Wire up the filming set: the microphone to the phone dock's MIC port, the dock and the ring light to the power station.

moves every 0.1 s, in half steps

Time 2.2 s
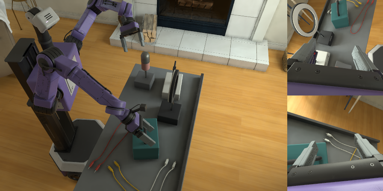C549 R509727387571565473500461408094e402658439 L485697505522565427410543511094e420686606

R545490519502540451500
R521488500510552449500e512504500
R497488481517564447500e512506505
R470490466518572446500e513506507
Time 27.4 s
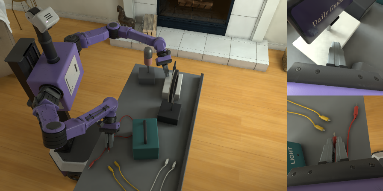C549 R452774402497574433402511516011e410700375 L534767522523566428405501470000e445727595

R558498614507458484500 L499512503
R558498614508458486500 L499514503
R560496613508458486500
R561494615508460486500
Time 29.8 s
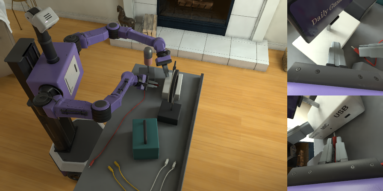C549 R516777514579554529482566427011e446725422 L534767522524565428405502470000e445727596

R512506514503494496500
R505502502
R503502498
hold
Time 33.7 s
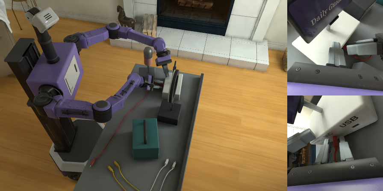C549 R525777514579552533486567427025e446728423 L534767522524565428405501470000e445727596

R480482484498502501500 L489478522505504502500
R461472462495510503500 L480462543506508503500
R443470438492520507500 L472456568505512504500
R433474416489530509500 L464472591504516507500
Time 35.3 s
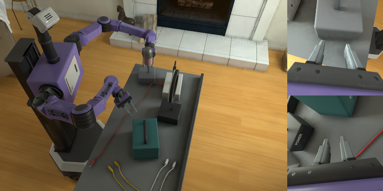C549 R480772450552574458417535457028e433702397 L502778557491573432401500513050e427726615

R426502395491544516500
R425502398491542516500
R426502399491544516500
R427502401491544516500
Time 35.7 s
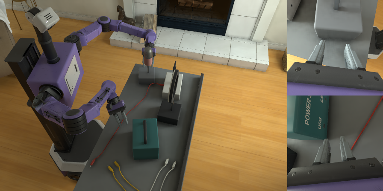C549 R466772431532576443405524479028e426700389 L502778557491573432401500513050e427726615

R425502402492544518500
R424502405492544518500
R424502405493544516500
R424502407493544516500
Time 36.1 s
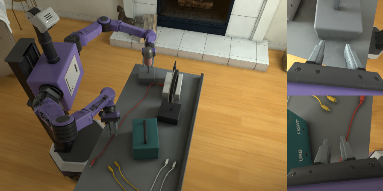C549 R453773414508575434401514505028e417699381 L502778557491573432401500513050e427726615

R424504407493542516500
R426504411494542517500
R429502413495540516500
R437502423497536515500
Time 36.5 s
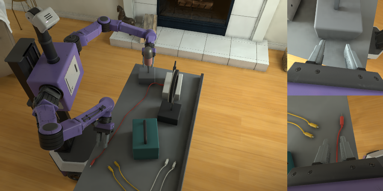C549 R439773398483573434405505529028e405701372 L502778557491573432401500513050e427726615

R447502438498530513500
R464502456498522508500
R480500477
L500502500
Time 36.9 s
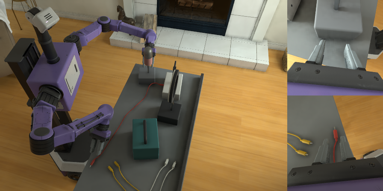C549 R433774391472571436409501541028e397702368 L502778557491573432401500513050e427726615

hold
hold
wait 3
R500498500
hold
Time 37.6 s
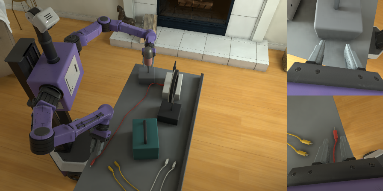C549 R433774391472571436409501541028e397702368 L502778557491573432401500513050e427726615

R497498499
R497500499
hold
hold
L498498497
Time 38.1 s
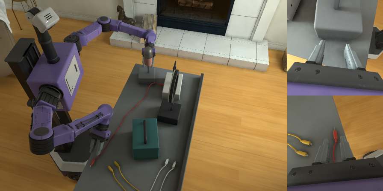C549 R433773391472571436409501541028e397702368 L502778557491573432401500513050e427726615

L498496492502502499500
L497498486
L497500479500500500500
L498500476
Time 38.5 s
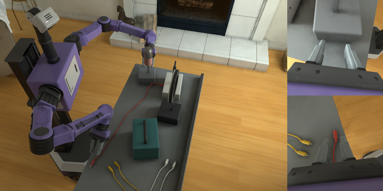C549 R433774391472571436409501541028e397702368 L502778555491573432401500513050e427726615

L498498476
L499498478
L497498479
hold
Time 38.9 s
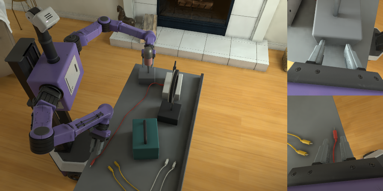C549 R433773391472571435409501541028e397702368 L502777552492573432401500512049e427726615

hold
L498498485
hold
hold
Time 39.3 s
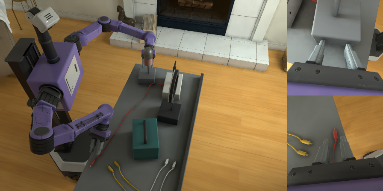C549 R433773391472571435409501541028e397702368 L502777551492573432401500512049e427726615

L496500493
R500504496
R494516485e493502495
R490530474 L498500492
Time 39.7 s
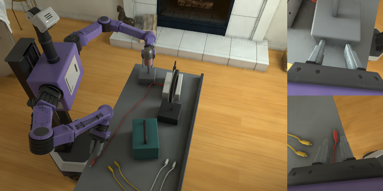C549 R432775389472571435409501541028e396702368 L502777551492573432401500512050e427726615

R485538465
R487538464
R488530470
R492522477
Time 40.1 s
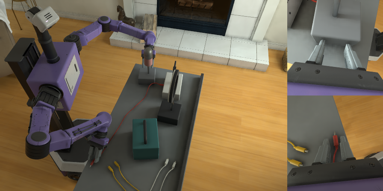C549 R430781384472571436409501541028e392706366 L502777551492573432401500512049e427725615

R493514488
hold
hold
R502500499500500500472
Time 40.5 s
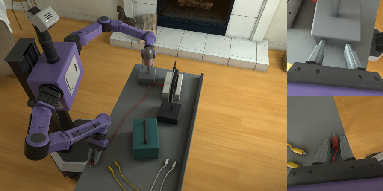C549 R429782383472571435409501541025e391707365 L502777551492573432401500512049e427725615

hold
R501500497
hold
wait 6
R502480503500498500500 L496484509503502501500
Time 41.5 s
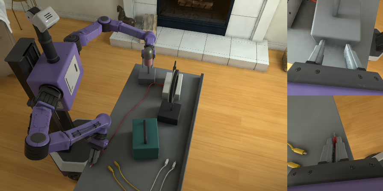C549 R429782383472571435409501541011e391707365 L502777551492573432401500512049e427725615

R507462512499494503500 L496468525504502500500
R522456540499484503500 L497454536500500504500
R537468571498474505500 L498454538493500508460
R550484598500466504500 L501460531490500510460
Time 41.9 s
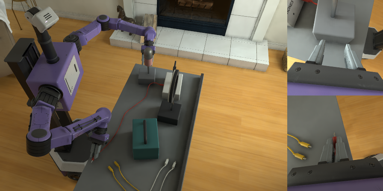C549 R433776389476570433406500533011e396701368 L501770556490573432401498512044e426723615

R556496609500462504500 L503466526490502510460
R552498615502460503500 L501476513492502507487
R547496618504458503500
R544492622505458502500
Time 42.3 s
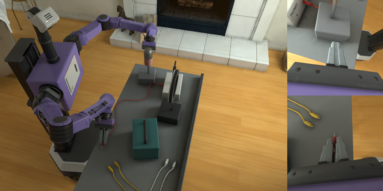C549 R442775409491569428400497509011e416698381 L501766559486569429401494513000e427722615

R540492622504458500500
R538492623503458498500
R537494624503458498500
R535494625503460498500
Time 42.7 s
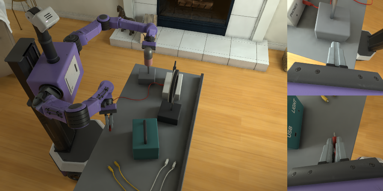C549 R450773431510571430402497483011e430696396 L501766559486569429401494513000e427722615

R533494626503460498500
R531494622503462498500
R529496614503464498500
R524498597503470498500
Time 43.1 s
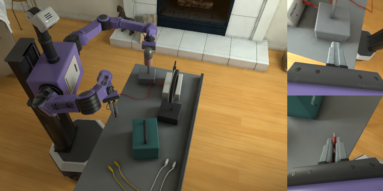C549 R455772453527571435408498460011e438696413 L501766559486569429401494513000e427722615

R518498574503476498500
R511498544
R505500518502494499500
R502500503
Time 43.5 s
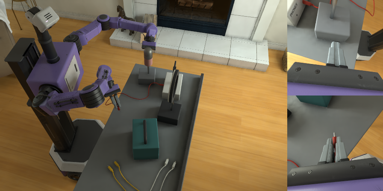C549 R458772463534572440413500451011e440696421 L501766559486569429401494513000e427722615

hold
hold
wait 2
R499496498 L500496500
R499486498e498484501 L500486500e498490501
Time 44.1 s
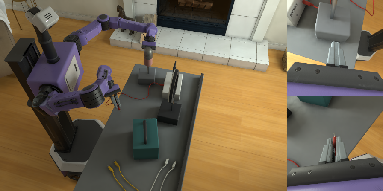C549 R458771463534572440413500450011e440696421 L501766559486569429401494513000e427722615

R500472500e499470503 L500472500e498474501
R500456500e499456503 L500456500e498458501
R500444500e497448499 L497444499e498450501
R500442500e496446497 L499442498e498450501
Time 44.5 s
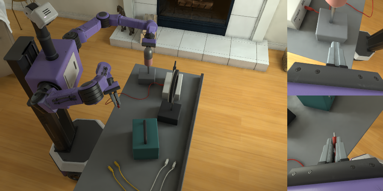C549 R458764463534572440413500450011e440689421 L501758559486569429401494513000e427716615

R500448500e500450500 L499450498e498454501
R500450500e500450500 L500452500e500452500
R500452500e501450502 L501452502e500450500
R500448500e500448500 L501446502e500448500
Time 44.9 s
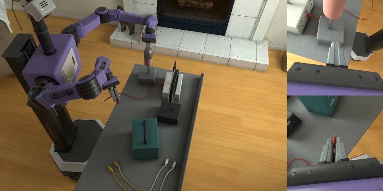C549 R458755463534572440413500450011e439680420 L501749559486569429401494513000e427707615

R499448498e500448500 L500446500e500448500
R499448498e500448500 L499448498e498448501
R500448500e500448500 L499450498e498448501
R500450500e501450502 L500450500e498448501
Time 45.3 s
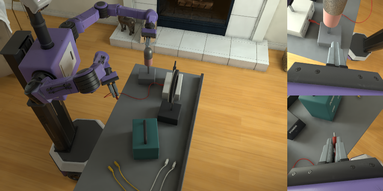C549 R458745463534572440413500450011e439670420 L501739559486569429401494513000e427698615

R500454500e501452502 L500452500e500448500
R500464500e504460503 L500462500e500454500
R500478500e504474503 L500478500e500470500
R500490500
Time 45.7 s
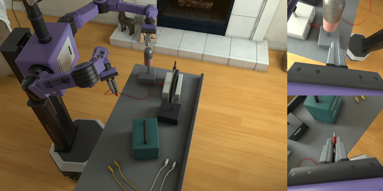C549 R458738463534572440413500450011e440662421 L501732559486569429401494513000e427689615

hold
hold
hold
hold
L499498498 B502500505
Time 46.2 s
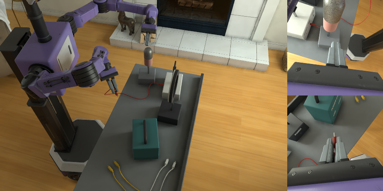C549 R458738463534572440413500450011e440662421 L501732559486569429401494513000e427689615

B508500519
L500500500 B515501538
L503502505500498500500 B522501555
R504500507 L502504508 B526502564
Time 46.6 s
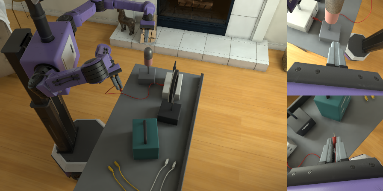C549 R466738472540572443418500442011e452662428 L500732572493569428400494504000e420689621

B527502567
R499500503500498500500 B526502563
B522501552
B515501537
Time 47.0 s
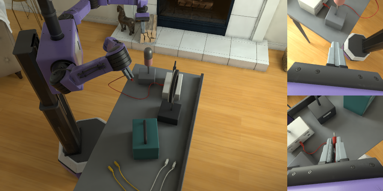C549 R479738492550572451430500428011e473662446 L495732596507569428401494485000e407689629

R500498496 L500498496 B507500519
R497498495
L499496494
hold
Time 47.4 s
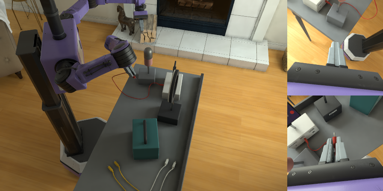C549 R481738495551572453433500426011e477662449 L493732600509569428402494482000e405689631

hold
hold
hold
hold
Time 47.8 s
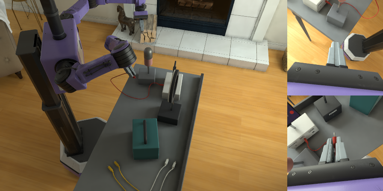C549 R481738495551572453433500426011e477662449 L494732600509569428402494482000e405689631

hold
hold
hold
hold
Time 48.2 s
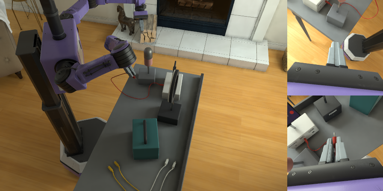C549 R481738495551572453433500426011e477662449 L493732600509569428402494482000e405689631

hold
R494518522500492500500 L503514476499500498500
R488538545498482501500 L509530450
R481560572498470501500 L513548420498502497500
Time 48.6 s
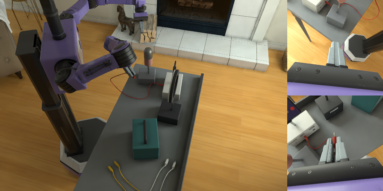C549 R480741499553572455436499423011e477664453 L494734596509569428402495482000e405690631

R479570587498464501500 L517556406498502497500
R474580594501460502500 L518562396497502495500
R472584598501460502500 L522562392
R471586596503458501500 L524564391500500496500
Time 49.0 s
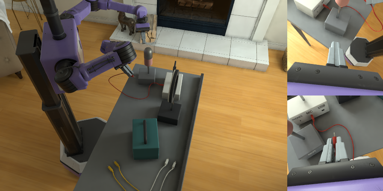C549 R476755515562572468455498411011e476673468 L497745578510567427401497484000e410694629

R477588595502458499500 L526562390
R493588586503460498500 L523560389
R510584577503462498500 L523558389501500497500
R521568559503470498500 L521554393
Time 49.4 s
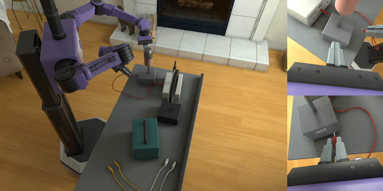C549 R474770531568571484478499402011e472685479 L501756558511567427401498484000e419699624

R522552545502476499500 L519550403500498496500
R515528526502486499500 L513546424
R506512510 L509544450
L504536475
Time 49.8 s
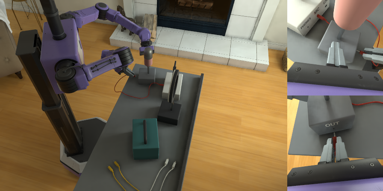C549 R477777537570571492489500401011e471690481 L504765543512567427401500483000e425704619

L501528490
L502520499
L498522501
L498524501
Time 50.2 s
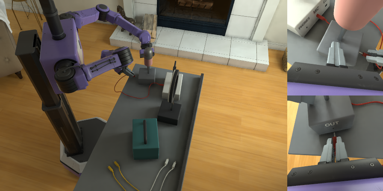C549 R477777537570571492489500401011e471690481 L505767542513566426401501483000e426705618

hold
hold
hold
hold
R506502503
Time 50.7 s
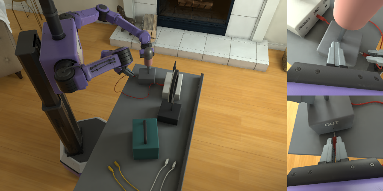C549 R477777537570571492489500401011e471690481 L505767542513566426401501483000e426706618

R507502505 L499524503
hold
hold
hold
R508502498500494500500
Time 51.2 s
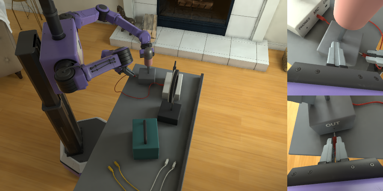C549 R477777537570571492489500401011e471690481 L505767542513566426401501483000e426706618

R509502495500490500500
R509502495500490500500
R508502498 L498526501
R509502500
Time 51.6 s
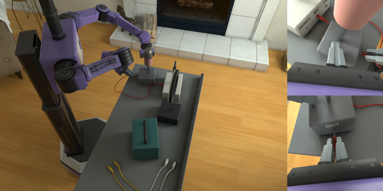C549 R478777536571570496494500400011e472690479 L505767542513566426401501483000e426706618

R512502500
R516502500 L499526503
R521502500
R522502499
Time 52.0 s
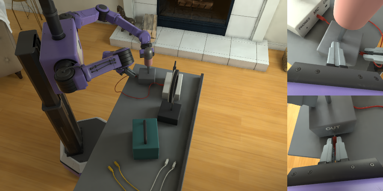C549 R480777536571570496494500400011e473690478 L505767542514566426401501483000e426706618

R524502498
R525502500
R530502500
R531502499499500498500
